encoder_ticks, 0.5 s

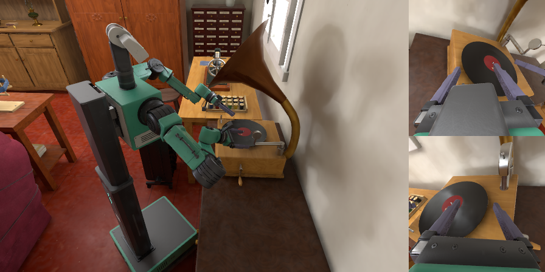R joints 0 71 -47 130 -27 -66 -57, 474 -272 926, 86 -24 -44, -41 -85 -34, 80. L joints 91 19 -134 73 45 25 81, 595 -83 936, 29 -85 -44, -72 -50 48, 80. Torso joints 770. Camera -271 -815 1657, 52 59 -62, 75 -67 0
2042,2861,1511,3525,1745,1298,1402,80,3089,2264,523,2874,2555,2331,2975,80,770

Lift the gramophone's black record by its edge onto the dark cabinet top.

2077,2815,1505,3445,1750,1357,1380,74,3034,2193,528,2777,2572,2333,2973,74,770
